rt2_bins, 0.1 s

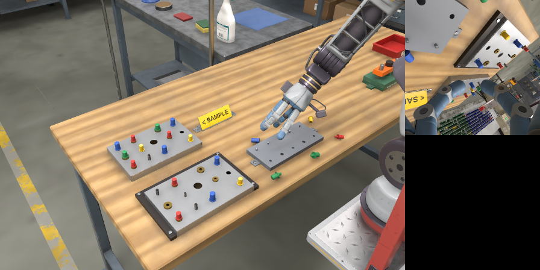R 637 121 115, 15 68 -72, -62 62 47, 126, tips 18 -101 130, 18 102 130, -18 18 147, -18 -18 146. Camera 73 761 757, 64 -46 -62, -59 -80 -2

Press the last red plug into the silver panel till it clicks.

0 128 116 128 132 141 109 0 128 128 128 128 128 128 128 128 128 128 128 128
